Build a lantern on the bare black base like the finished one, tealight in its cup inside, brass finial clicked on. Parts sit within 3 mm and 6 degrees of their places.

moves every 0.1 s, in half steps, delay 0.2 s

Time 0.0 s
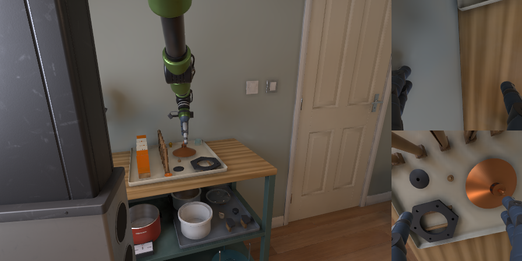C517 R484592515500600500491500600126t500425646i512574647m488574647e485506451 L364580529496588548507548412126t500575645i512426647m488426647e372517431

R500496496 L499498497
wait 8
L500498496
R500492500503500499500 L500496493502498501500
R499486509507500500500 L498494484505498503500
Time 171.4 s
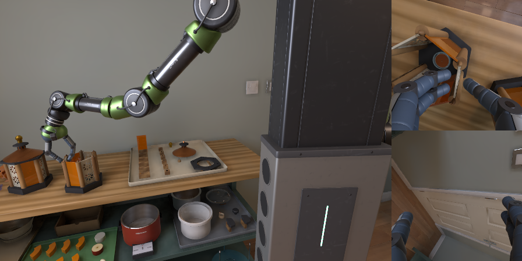C517 R638564517508553584505415553126t500425646i512574647m488574647e627558402 L361590455512599506410513458019t500519645i512483647m488482647e454531436

L545454567497404512500
L555478578503386521500
L557492582514380530500
L557500577526380538500
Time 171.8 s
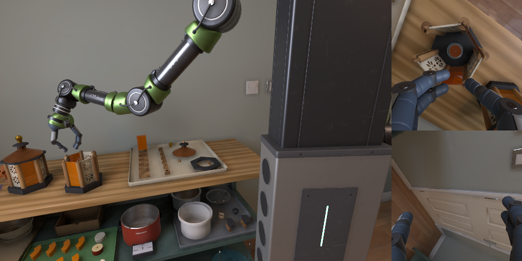C517 R638564517508553584505415553126t500425646i512574647m488574647e627558402 L366581463506600507432509427022t500520645i512481647m488481647e455531440

L556504576538382541500
L555506573553386539500
L555506573564390534500
L557506575571392522500
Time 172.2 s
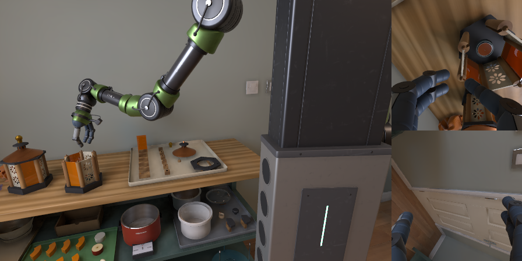C517 R638564517508553584505415553126t500425646i512574647m488574647e627558402 L374581476478596517488515402022t500520645i512481647m488481647e464537445

L558506580578392508500
L558506583580394490500
L557506584581394474500
L556506586576396456500
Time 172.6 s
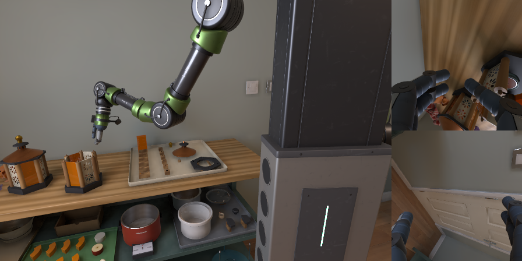C517 R638564517508553584505415553126t500425646i512574647m488574647e627558402 L383582489452582531539551423022t500520645i512481647m488481647e475545443

L555506588570396443500
L554504590556396431500
L551502587541396424500
L549500586524396418500
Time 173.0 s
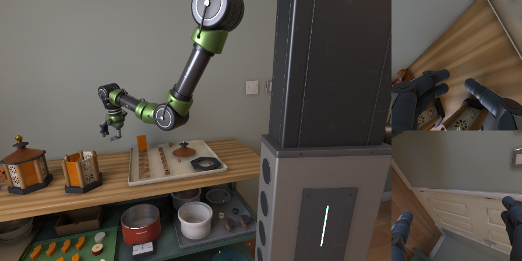C517 R638564517508553584505415553126t500425646i512574647m488574647e627558402 L391583503450580535580557482022t500520645i512481647m488481647e478546443

L547500585510394418500
L546500584496392421500
L546500584484388428500
L550500585480384439500
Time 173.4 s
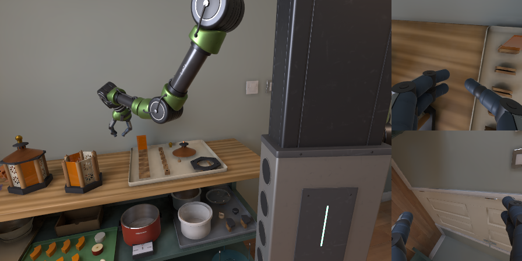C517 R638564517508553584505415553126t500425646i512574647m488574647e627558402 L399584517471593522590519540022t500520645i512481647m488481647e472541449

L552502586476380452500
L555504588479376470500
L555506588484374485500
L554508582491384496500
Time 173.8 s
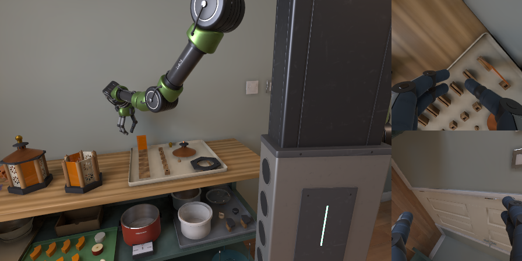C517 R638564517508553584505415553126t500425646i512574647m488574647e627558402 L407586530497600500551502586022t500520645i512481647m488481647e467533459

L547514571495398504500
L536518552498424506500
L525520535500448504500
L515516517501470503500
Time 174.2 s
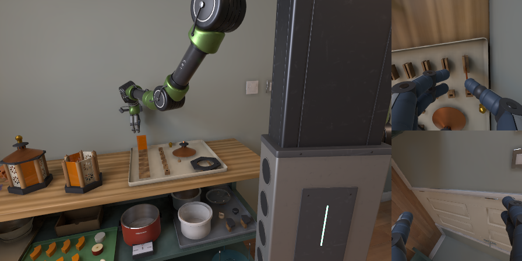C517 R638564517508553584505415553126t500425646i512574647m488574647e627558402 L415587543502600493492508599022t500520645i512481647m488481647e473533465

hold
L503502499
hold
hold
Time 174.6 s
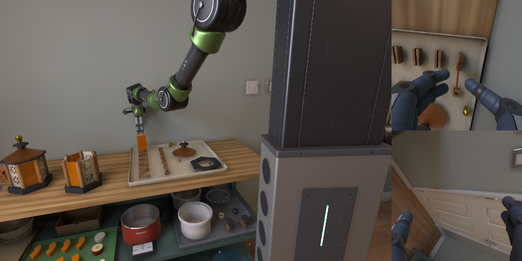C517 R638564517508553584505415553126t500425646i512574647m488574647e627558402 L417590546502600493474507596022t500520645i512481647m488481647e477534467

L504514498t500496500i500504500m500504500
L506530499t500497499i500502499m500502499
L506542499t500494498i500505499m500505499
L506542499t500499500i500501500m500501500
L503528499t500498500i500502500m500502500
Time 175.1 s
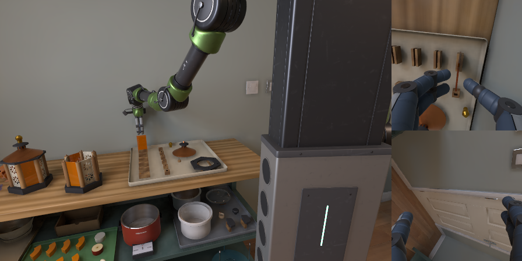C517 R638564517508553584505415553126t500425646i512574647m488574647e627558402 L417592546502600493474507596018t500518645i512483646m488483646e477534467

Lt500500502i500501501m500501501
L502504497t500499500i500501500m500501500
Lt500498500i500502500m500502500
Lt500495500i500505500m500505500
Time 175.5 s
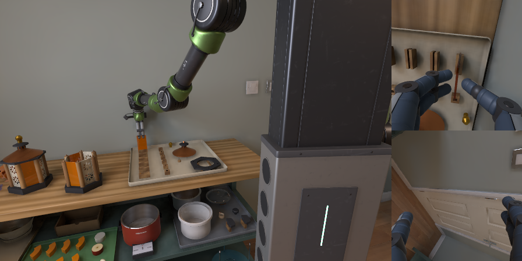C517 R638564517508553584505415553126t500425646i512574647m488574647e627558402 L418598547502600493474507596013t500516645i512485646m488485646e477534467

hold
Lt500496500i500505500m500505500
Lt500495500i500505500m500505500
Lt500495500i500505500m500505500
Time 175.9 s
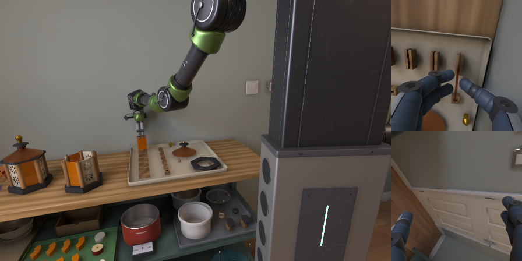C517 R638564517508553584505415553126t500425646i512574647m488574647e627558402 L418598546502600493474507596006t500512645i512489647m488489647e477534467

L503494499t500499500i500501500m500501500
L503480499t500497498i500503498m500503498
L503466499t500494496i500505497m500505497
L501452498t500492496i500506497m500506497
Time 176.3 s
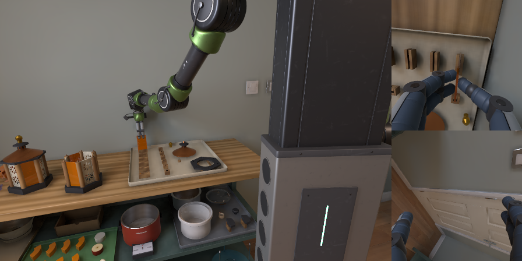C517 R638564517508553584505415553126t500425646i512574647m488574647e627558402 L418598546502600493474507596000t500509646i512492647m488492647e477534467

L502448497
L502460497
Li500506498
hold
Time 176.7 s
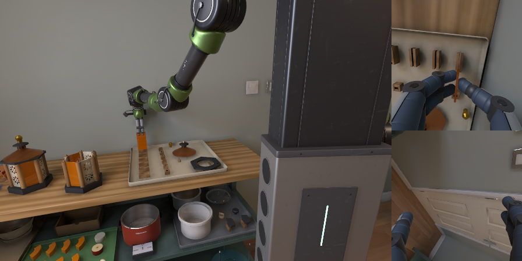C517 R638564517508553584505415553126t500425646i512574647m488574647e627558402 L418592547502600493474507596000t500509645i512493646m488493646e477534467

hold
hold
L499492490500514500500
L496488481501530498500
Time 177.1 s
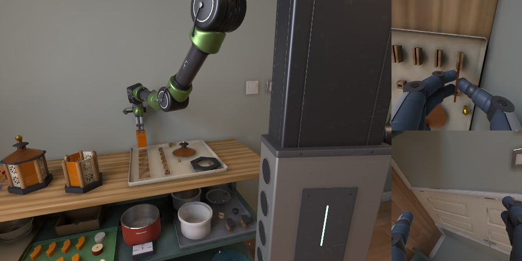C517 R638564517508553584505415553126t500425646i512574647m488574647e627558402 L418590546502600493474507596000t500509645i512493646m488493646e477534467

L489482462504556498500
L482478446507578497500
L478472431512604503500
L474468422517620514500
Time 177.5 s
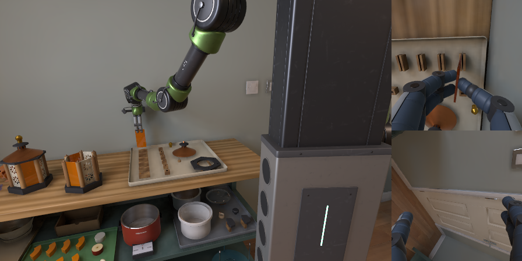C517 R638564517508553584505415553126t500425646i512574647m488574647e627558402 L417588543502600493492507599000t500509645i512493646m488493646e476534466

L475466417524628530500
L475466417527628543500
L476468418526624559500
L480470420523618572500
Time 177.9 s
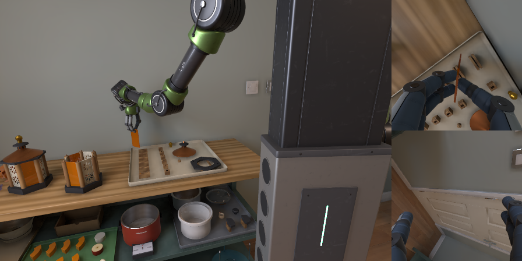C517 R638564517508553584505415553126t500425646i512574647m488574647e627558402 L412584532491600504553501585000t500509645i512493646m488493646e472537459

L483472420514612582500
L480472420502608589500
L478470419485604593500
L476468418470602595500
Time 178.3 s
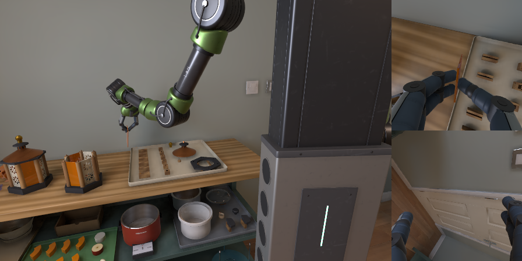C517 R638564517508553584505415553126t500425646i512574647m488574647e627558402 L407579520465588531590523538000t500509645i512493646m488493646e478545448

L476468416452598593500
L474466414437596588500
L473464413421594578500
L470462414410594566500
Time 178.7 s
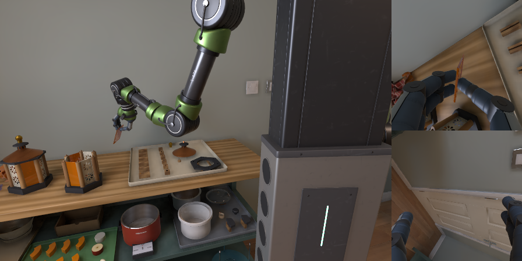C517 R638564517508553584505415553126t500425646i512574647m488574647e627558402 L403574507444570545571568482000t500509645i512493647m488493646e487551440

L469462416402594549500
L468462417397596534500
L466462419398598515500
L465462421400602500500
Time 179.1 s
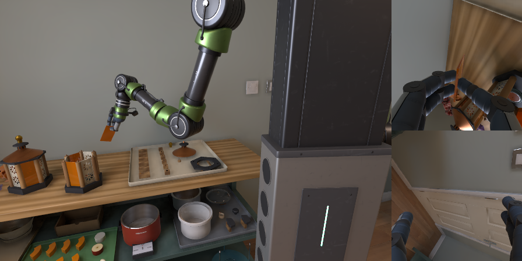C517 R638564517508553584505415553126t500425646i512574647m488574647e627558402 L398569494443570542521562425000t500509645i512493646m488493646e491553437

L466464423408606484500
L467464426417608470500
L467468429430608453500
L469470433441606440500
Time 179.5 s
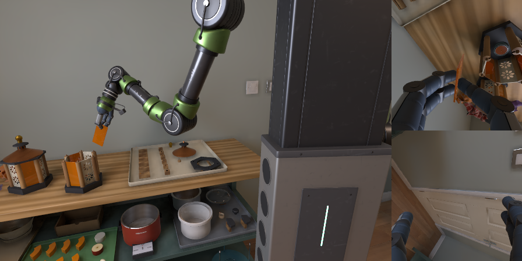C517 R638564517508553584505415553126t500425646i512574647m488574647e627558402 L392564481463589527470516406000t500509645i512493646m488493646e485550440

L470476436458602447500
L475482439475598460500
L482498450490578479500
L491510463498556492500
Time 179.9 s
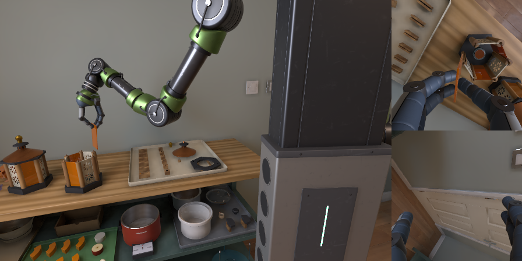C517 R638564517508553584505415553126t500425646i512574647m488574647e627558402 L388560471501600508425506435000t500509645i512493646m488493646e471543443

L497512479
L500508488502514501500
hold
L501500498
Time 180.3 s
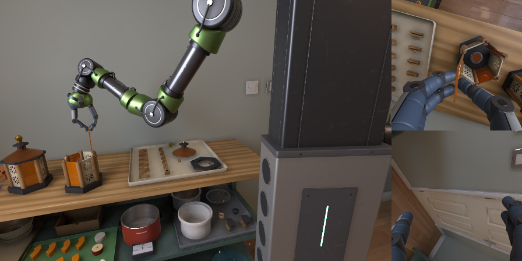C517 R638564517508553584505415553126t500425646i512574647m488574647e627558402 L386562465510599504409510460000t500509645i512493646m488493646e468542440

hold
hold
L502498497501500498500
L500498496500502496500
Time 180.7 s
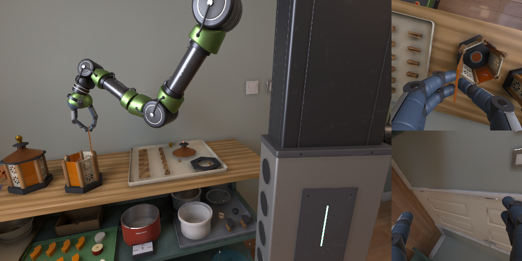C517 R638564517508553584505415553126t500425646i512574647m488574647e627558402 L386562465509600504408510461000t500509645i512493646m488493646e468542439

L500506496
L499512497
L501512498501500498500
hold
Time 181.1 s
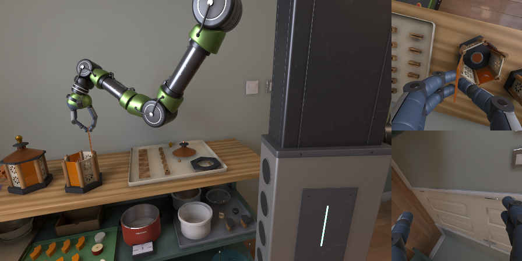C517 R638564517508553584505415553126t500425646i512574647m488574647e627558402 L386563465511599504408512462000t500509645i512493646m488493646e468542439

hold
Li500507497
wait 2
L504498498
hold
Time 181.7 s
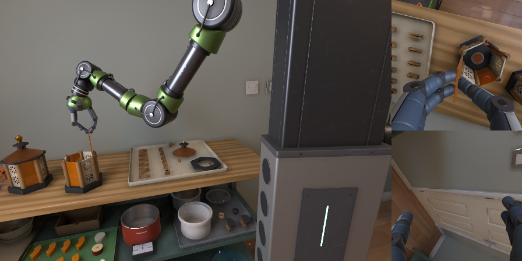C517 R638564517508553584505415553126t500425646i512574647m488574647e627558402 L386564465512599504408512462000t500509645i512493646m488493646e468542439

L505500496
L504502498
L504506498
L504508498
L504508498
hold
